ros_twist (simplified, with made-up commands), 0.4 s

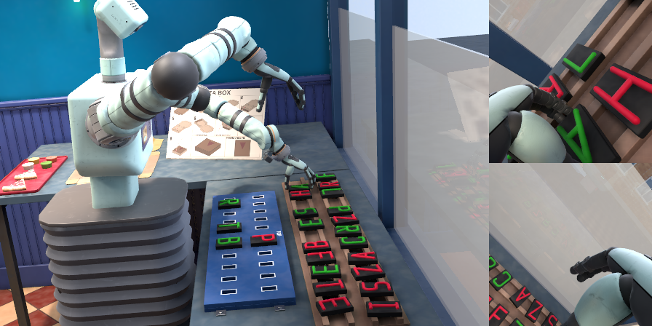R 440 -176 427, 0 0 -100, 100 0 0, 81, tips 13 -10 103, 18 89 104, 3 90 105. L 522 344 29, 0 0 -100, -100 10 0, 70, tips 13 2 105, 18 -81 106, 3 -81 105. Base. Camera 349 -1604 743, 0 95 -30, 100 -2 -8

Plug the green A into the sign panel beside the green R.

right_twist: {linear: {x: 0.000, y: 0.000, z: 0.000}, angular: {x: 0.00, y: 0.00, z: 0.00}}
right_gripper: {position: 0.081}
right_thumb: {thumb_x: 0.000, thumb_y: 0.000, thumb_z: 0.000}
right_index: {index_x: 0.000, index_y: 0.000, index_z: 0.000}
right_middle: {middle_x: 0.000, middle_y: 0.000, middle_z: 0.000}
left_twist: {linear: {x: -0.009, y: -0.007, z: 0.060}, angular: {x: 0.00, y: 0.00, z: -0.11}}
left_gripper: {position: 0.053}
left_thumb: {thumb_x: 0.005, thumb_y: -0.066, thumb_z: -0.020}
left_index: {index_x: -0.001, index_y: 0.052, index_z: -0.008}
left_middle: {middle_x: 0.002, middle_y: 0.029, middle_z: -0.007}
cmd_vel: {linear: {x: 0.000, y: 0.000}, angular: {z: 0.000}}
